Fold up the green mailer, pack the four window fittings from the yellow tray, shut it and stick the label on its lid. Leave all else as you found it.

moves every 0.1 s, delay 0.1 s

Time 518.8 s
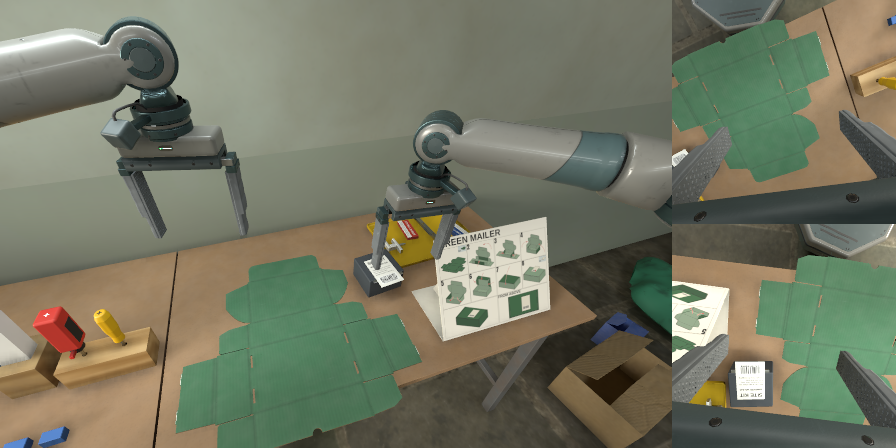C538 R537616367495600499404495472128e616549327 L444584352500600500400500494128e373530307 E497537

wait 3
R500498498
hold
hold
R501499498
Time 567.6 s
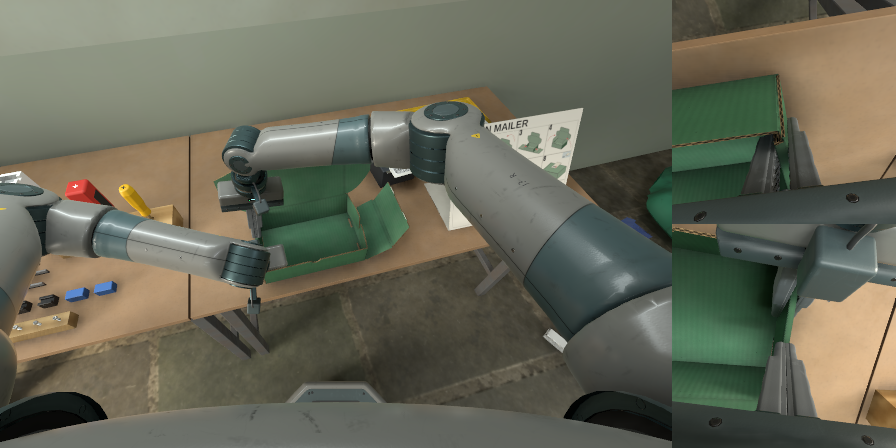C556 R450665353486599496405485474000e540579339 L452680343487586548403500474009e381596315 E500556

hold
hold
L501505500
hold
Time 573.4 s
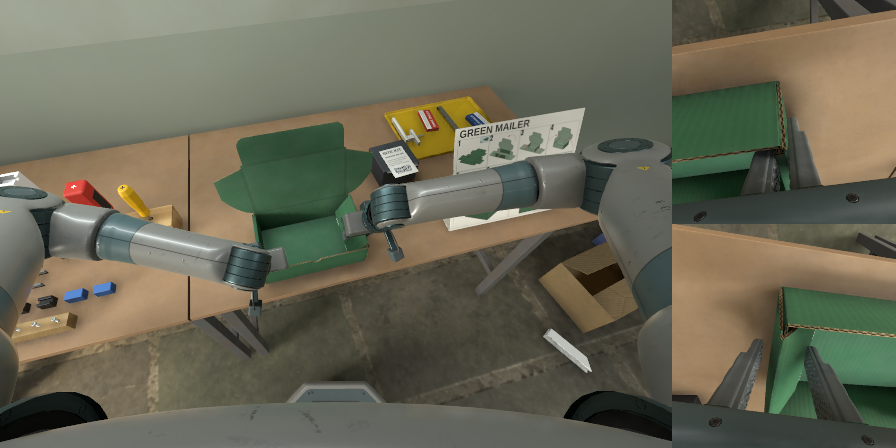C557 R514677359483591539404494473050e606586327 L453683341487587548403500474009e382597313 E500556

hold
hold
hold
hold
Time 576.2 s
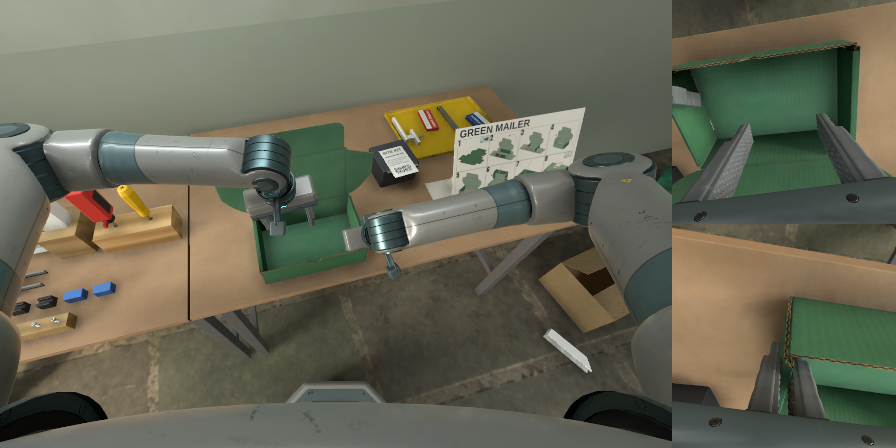C557 R516679358487587548403500474008e604592325 L477654351503598519404508475076e390579326 E500556

L556505531490501493500e550505520
L557506530491501494500e553504519
L558506527493500495500
L560505523496500497500
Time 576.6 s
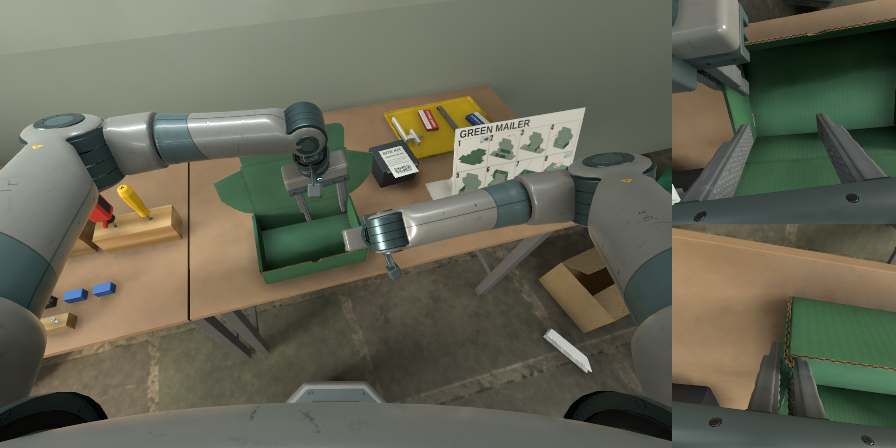C557 R516679358487587548403500474008e604592325 L496655362511599506404512474076e406581332 E500556

L552504516
L533502508
hold
hold
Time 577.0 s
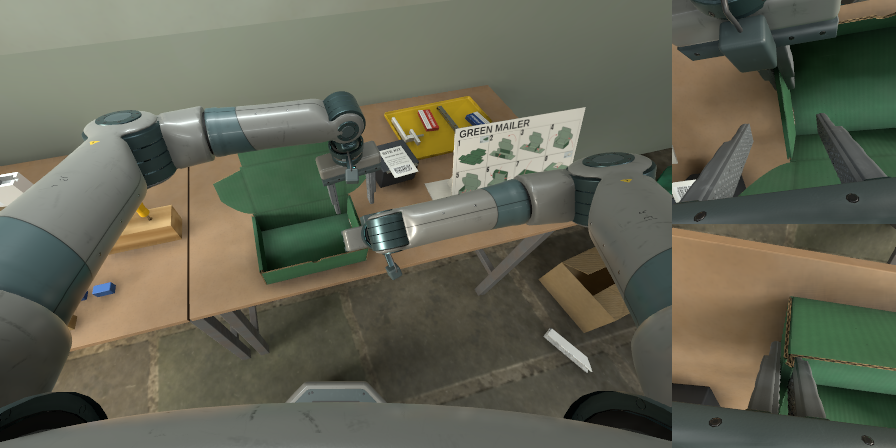C557 R516679358487587548403500474008e603592325 L512657368513599503404513474076e423582336 E500556

L499500499
hold
R499499499500500501506 L500500499500500500496
hold
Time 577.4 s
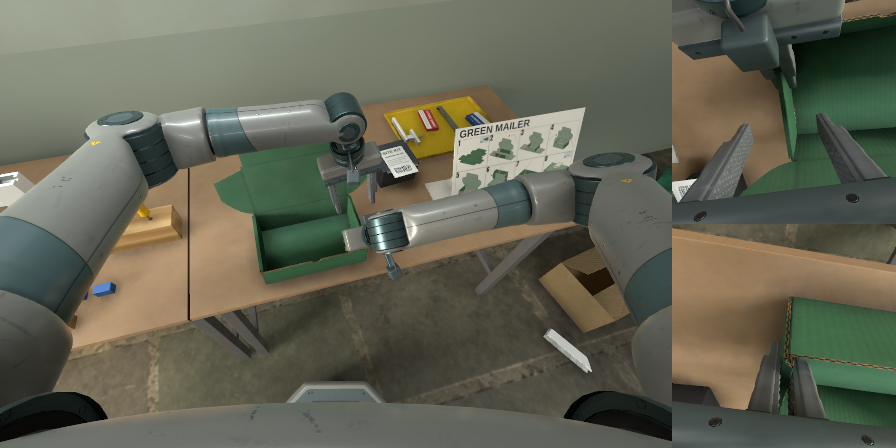C557 R516679358487587548403500474008e604592325 L512657368513599503404513474076e424583337 E500556

R500499499 L500499499500500500496
hold
L499499499500500500496
hold
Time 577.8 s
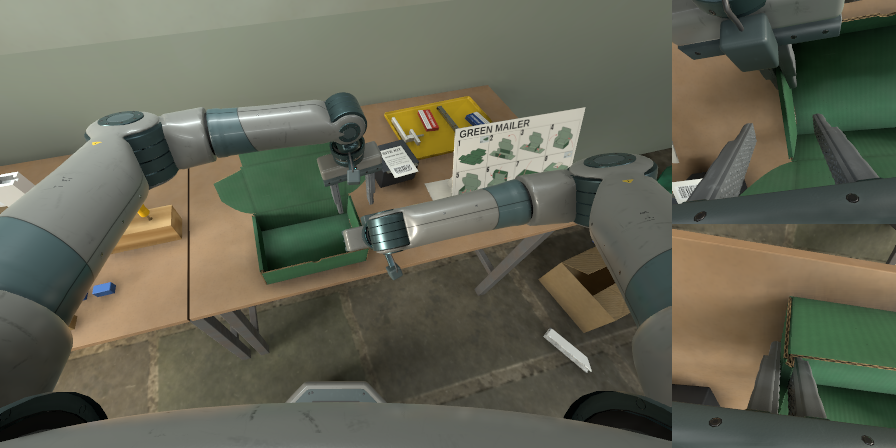C557 R516679358487587548403500474009e604592325 L512657368513599503404513474064e424583336 E500556

R499499499500500500500 L499499499500500500496
hold
L500499499500500500496
hold
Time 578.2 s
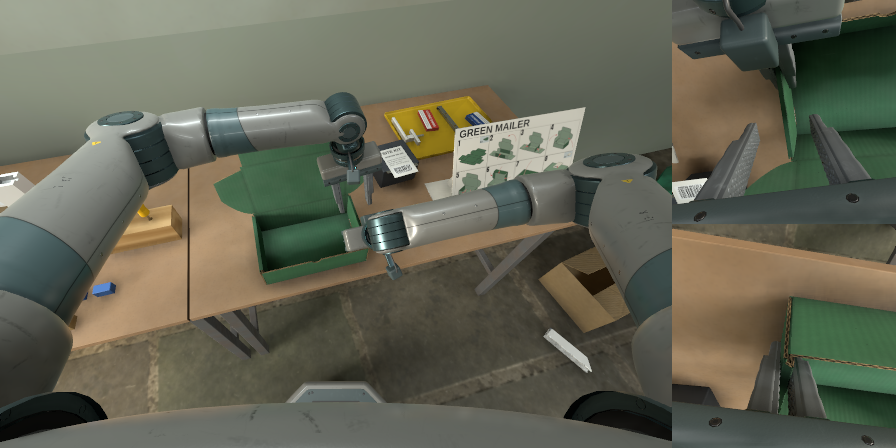C557 R516679358487587548403500474009e604592325 L512657368513599503404513474056e424583336 E500556

L500499499500500500496
hold
L499499499501500500496
hold
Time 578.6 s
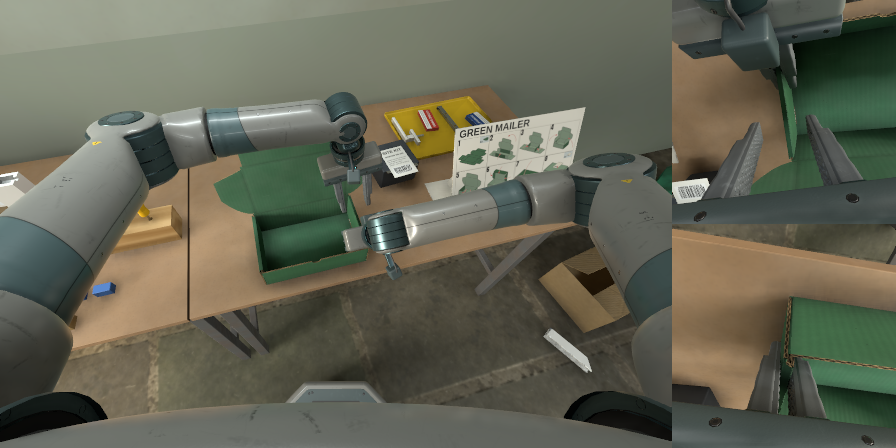C557 R516679358487587548403500474009e604592325 L512657368513599503404513474048e424583337 E500556

L499499498500500499496
hold
L500499499500500500496
hold
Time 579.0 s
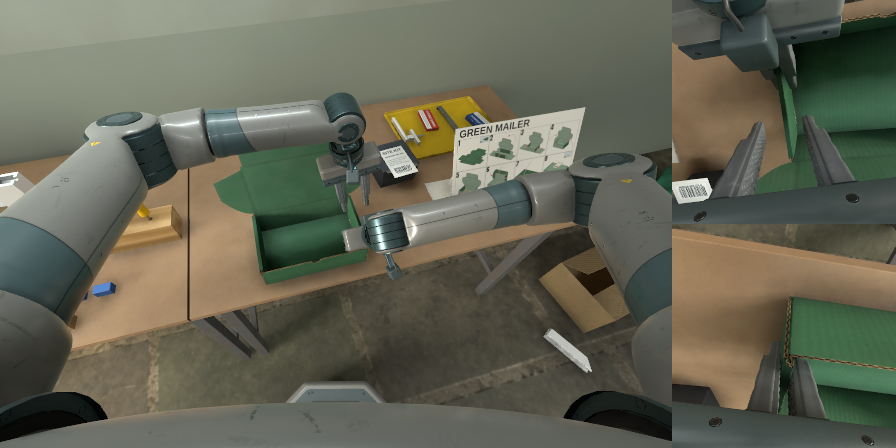C557 R516679358487587548403500474009e604592325 L512657368514599503405514474040e424583336 E500556

L500499499500500500496
L499499499500500500500
L499499499500500500496
hold
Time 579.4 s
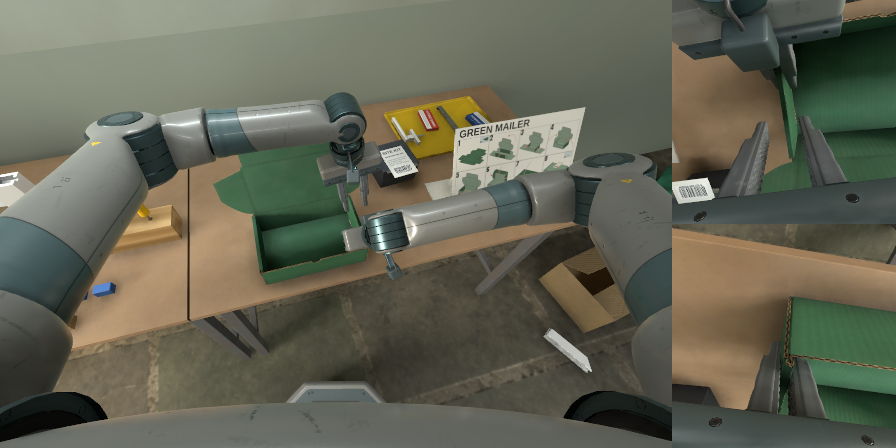C557 R516679358487587548403500474009e604592325 L512657368513599503404514474032e424583336 E500556

L500499499500500500496
hold
L500499499500500500496
hold
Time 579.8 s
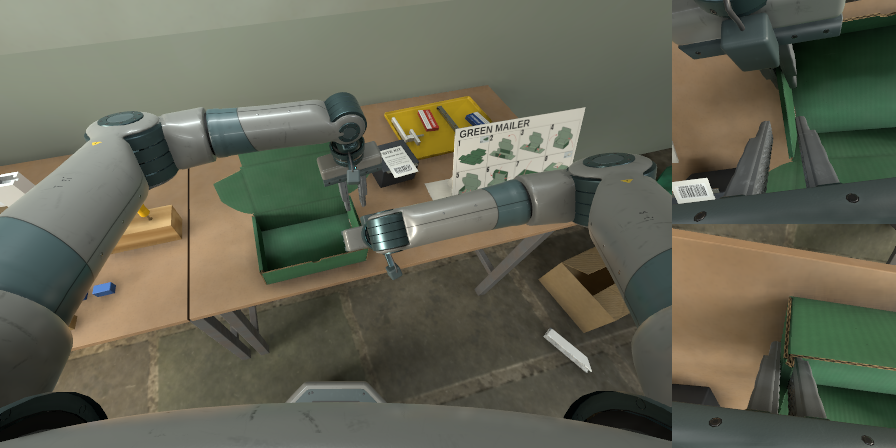C557 R516679358487587548403500474009e604592325 L512657368513599503404513474024e424583336 E500556

L499499498500500500496
hold
L499499499500500500496
hold
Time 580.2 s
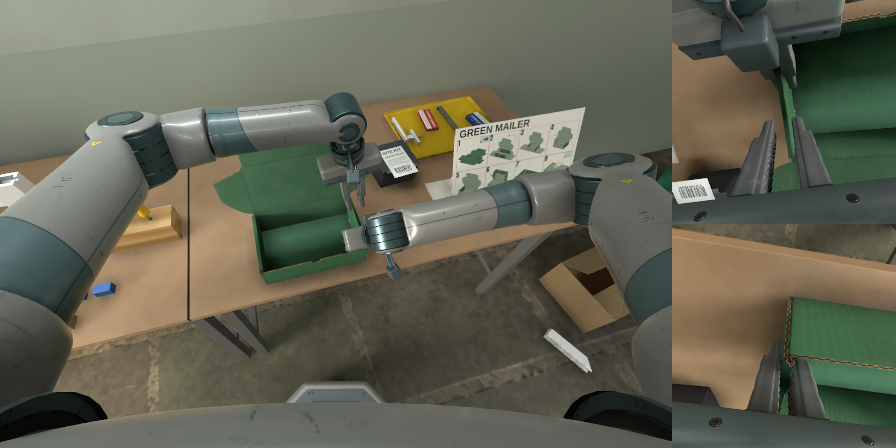C557 R516679358487587548403500474009e604592325 L512657368513599503404513474016e424583336 E500556

L500499499500500500496
hold
L500499499501500500497
hold
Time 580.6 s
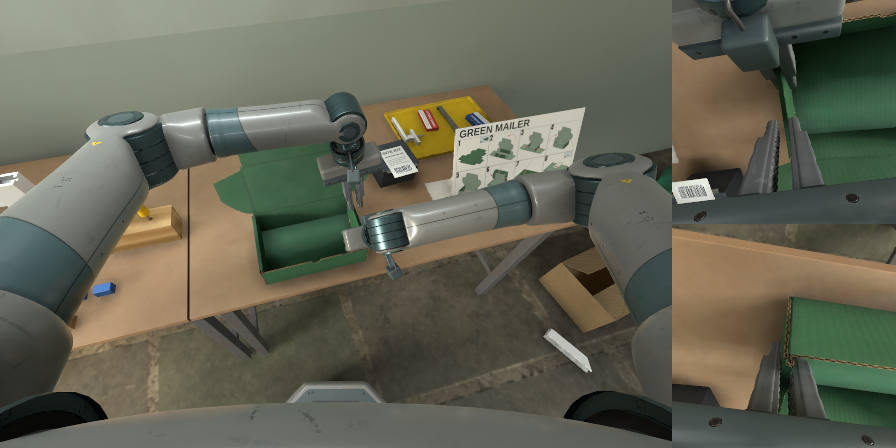C557 R516679358487587548403500474009e604592325 L512657368513599503404513474008e424583336 E500556

L499499499500500500497
hold
L499504499
L500516499501500499500
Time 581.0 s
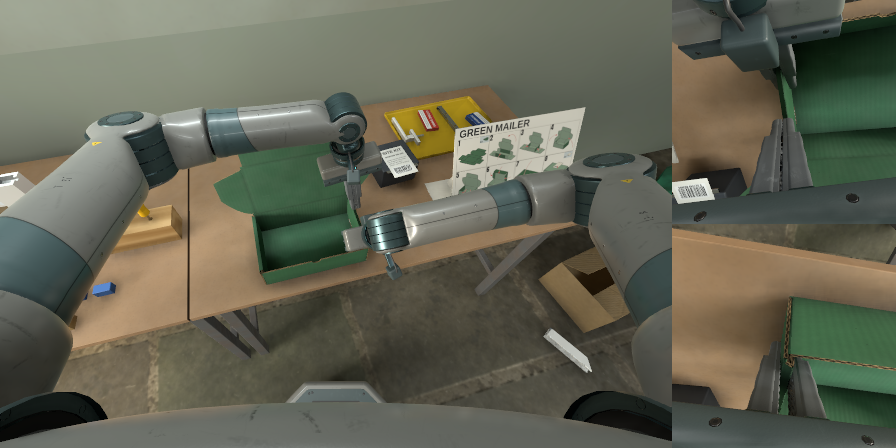C557 R516679358487587548403500474009e604592325 L512657368513599503404513474000e424583336 E500556

L500524499
L500526499
R500500499 L500522500e505510497
R500503499 L500520499
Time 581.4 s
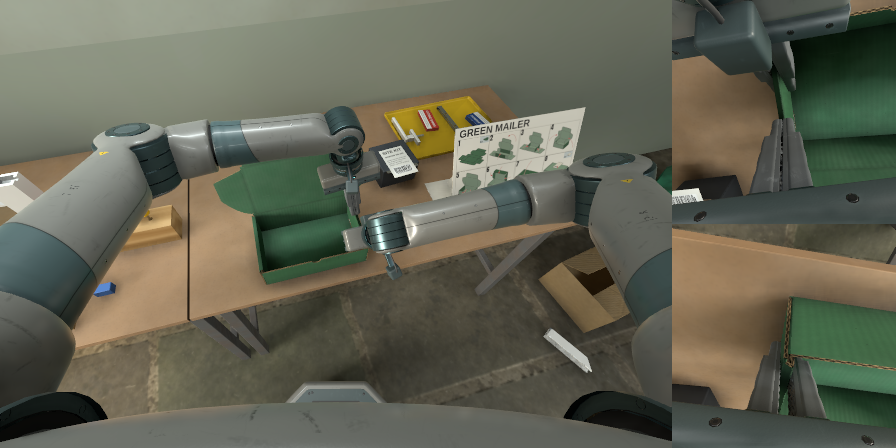C557 R516679358487587548403500474009e604592325 L512665368514599504405514474000e424587335 E500556

R499505499 L500520499
R499507499 L499520499499500501497
R499509499 L500520499499500501500
R499510499500500500506
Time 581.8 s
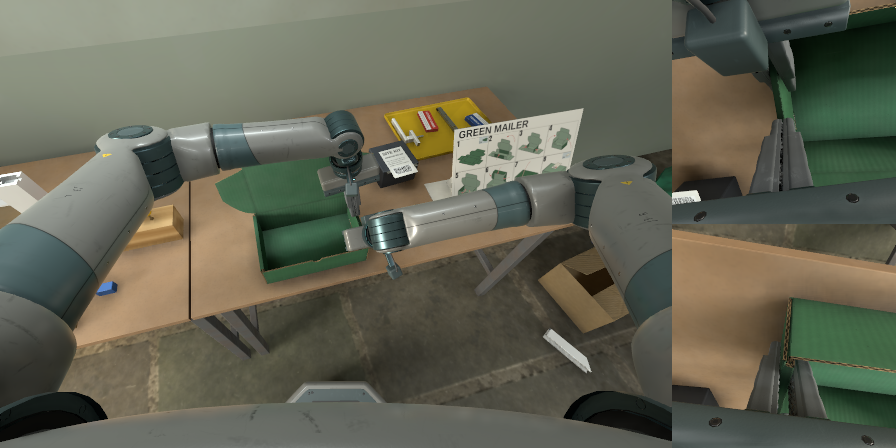C556 R516681360487587548403500474010e604593326 L513666370514599504405515474000e425588337 E500556

R499509499 L500517499
R499509499
hold
hold
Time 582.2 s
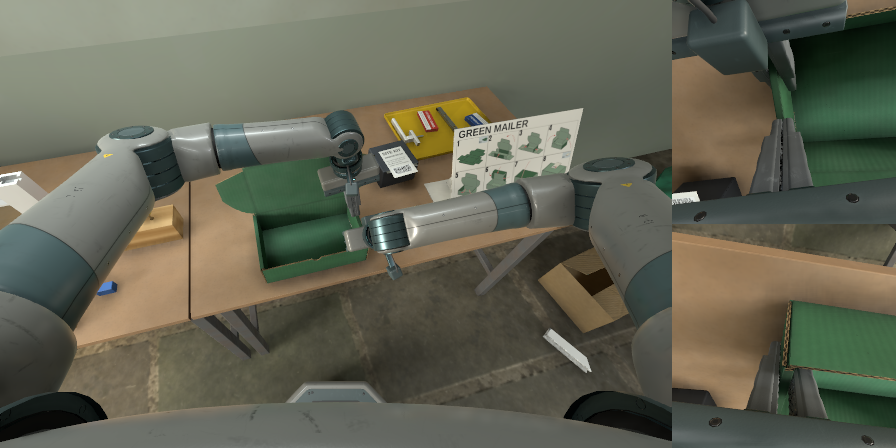C556 R516682360486587548403499474010e605593326 L513666370514599504405515474000e425588337 E500556

hold
hold
hold
R502487488500500499540e503492503 L500494499
R505467478500500499540 L499472498
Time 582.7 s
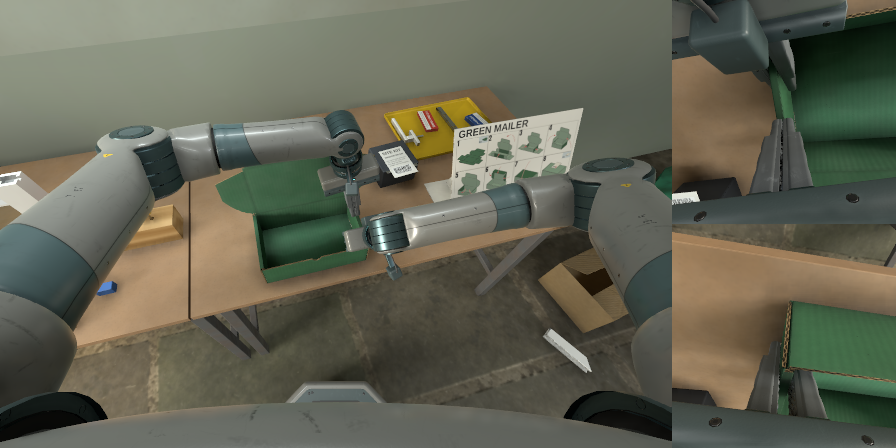C556 R516682360486586548403499474014e605594326 L513666370514599504405515474000e425588337 E500556

R508446471500500499540 L494450495500502500500
R510439466500500499540e515472503 L488433489501504499500e479464507
R513437467499501499500e516468503 L477435480500507498500
R517439473498503499500e517465503 L467442474500510498500
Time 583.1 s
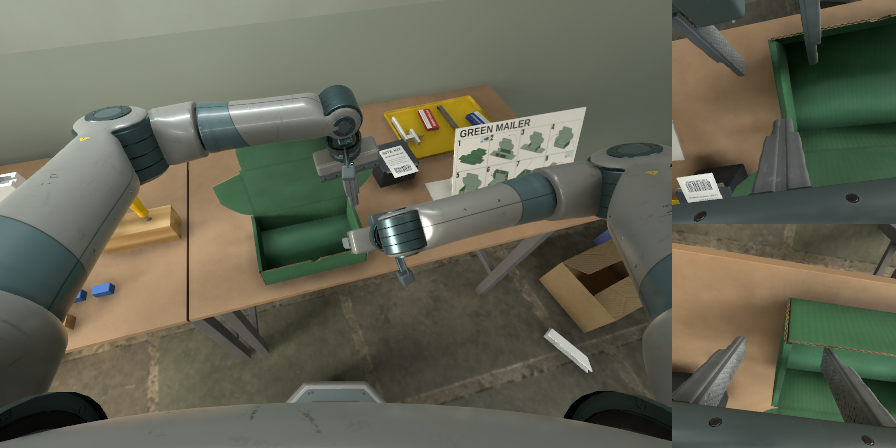C557 R518665348486587548404499474089e608587324 L510650366514599504404515477000e421581336 E500556

R527442487495506500500e525458498 L460449472499512497500
R535445498493508500500 L458451471499513497500
R542446505491510500500 L457451471498513497500
R545447507490511500500 L456452470499513497500
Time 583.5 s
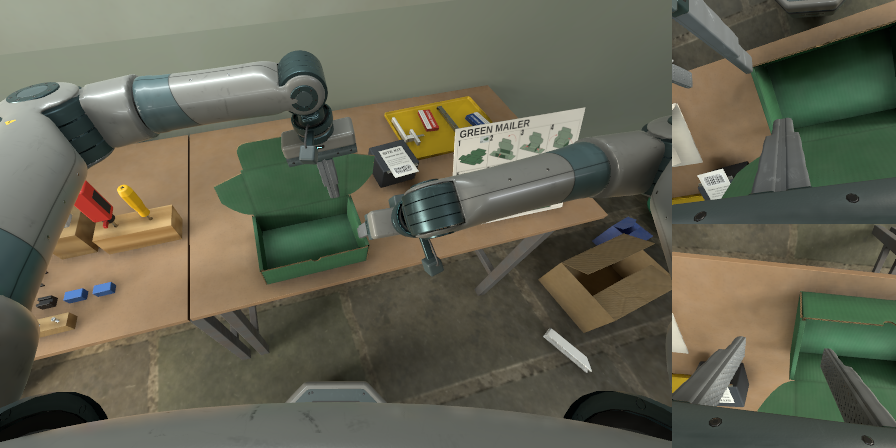C557 R528646344489589544402498480089e617574324 L498632357519598502402519490000e406571335 E500556

R546447507490512500500 L452455472499513497500
R546448508490512500500e536454476 L447460475499512497500
R548450510490511500500e534457473 L441467481499511497500
R550454512490511500500 L436474486499511498500
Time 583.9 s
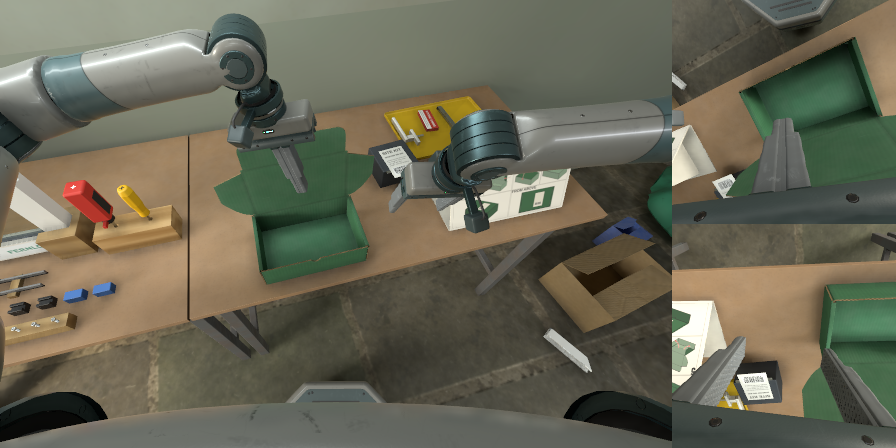C557 R544628348494594534400496494089e630558317 L481617349522597499403522504000e387563328 E500556

R555461514490510500500 L432481491498510498500
R558468515491510500500 L431486495498509498500e448491457
R562476517492509500500 L430489497499508498500
R564482518493509500500 L430491497499508498500
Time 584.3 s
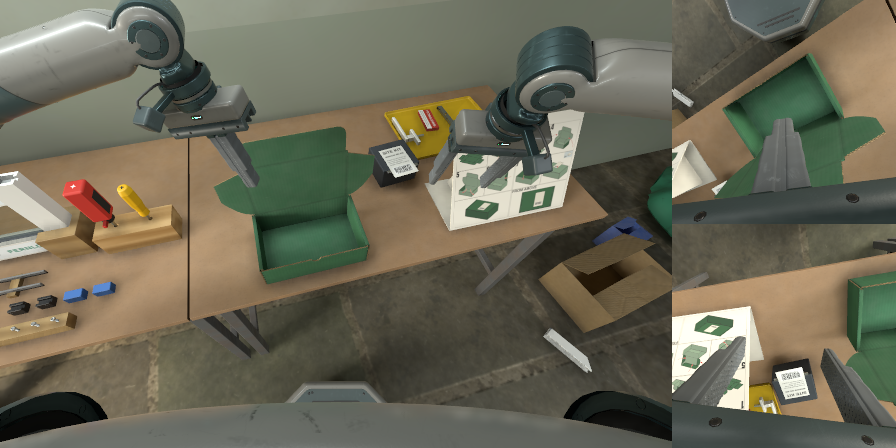C557 R563615353497597524400495506089e642547306 L459611346525597495404526515000e369560315 E500556

R565487518493508500500 L430492498500508499500
R565489519494508500500 L430493498500508499500
R566491520494508499500 L430493499500508499500
R566491520494508499500e509497485 L430493498499507499500
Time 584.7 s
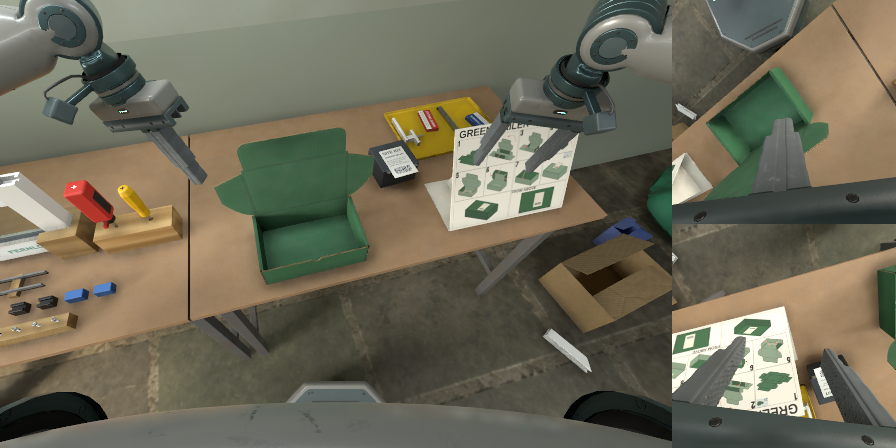C557 R585611360498599516401496516089e650546295 L435608346527596493407528524000e354558299 E500556

R566491520494507499500e507495488 L430492499500507498500
R565491520494507500500 L431492498500508498500
R565491519494507500500 L431491498500508498500
R565491519494508499500 L435492498500507499500
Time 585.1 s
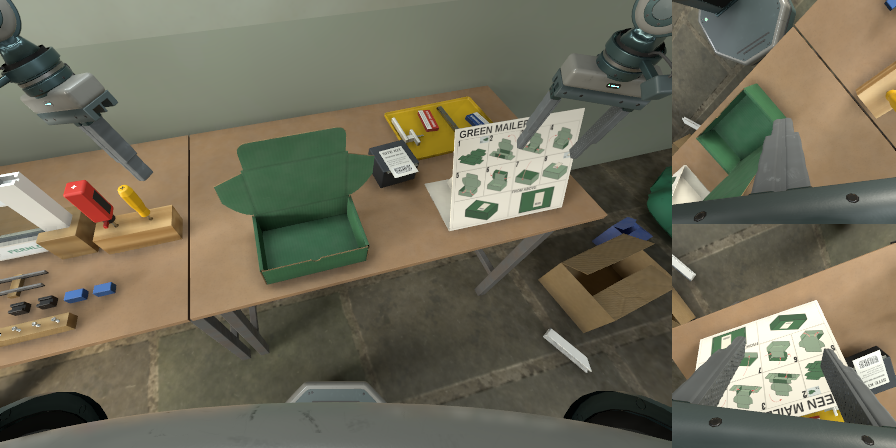C557 R608608367499600508403497525089e653545289 L411606346529595490410530532000e345557284 E500556

R565491520494508499500 L454495498500505500500
R562492519495507499500 L476498499
R544494513496505499500
hold
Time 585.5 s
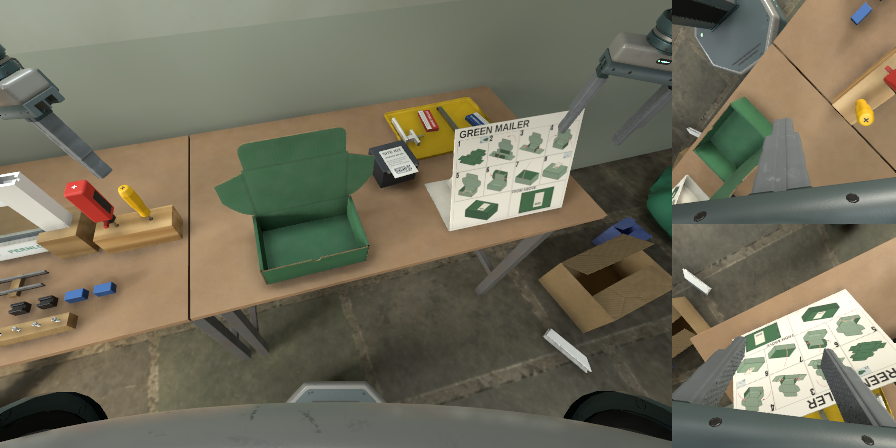C557 R630605374499600501406499533089e653544291 L396604346529595488413531537000e342556277 E500556

hold
R500498499
L499499498
hold
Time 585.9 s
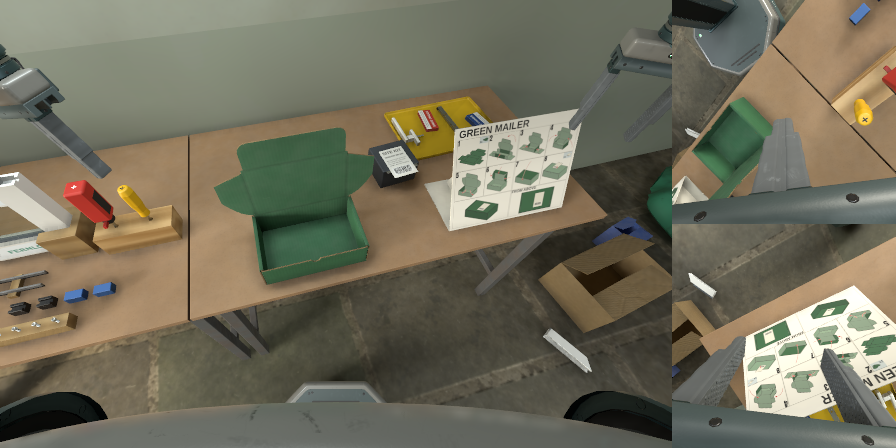C557 R633605375500600499406500535089e652544292 L396604346529595488412531537000e342555277 E500556

hold
R500500500
R500500500 L501499498
hold
L500499498
